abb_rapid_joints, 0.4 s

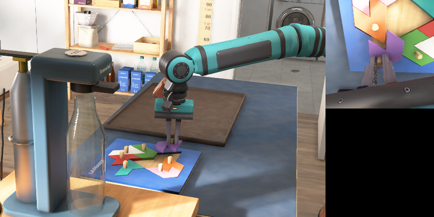R joints -28 28 72 0 80 109, 824 413 65, 0 0 -100, 99 16 0, 12. Camera 612 1732 633, 17 -93 -33, -98 -20 4
MoveAbsJ [-28.4,27.6,72.4,-0.1,79.7,109.3], vmax, fine, tool0;
g_MoveTo 11.9;

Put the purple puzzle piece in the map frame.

MoveAbsJ [-28.5,27.8,73.2,-0.1,78.9,109.6], vmax, fine, tool0;
g_MoveTo 0.0;
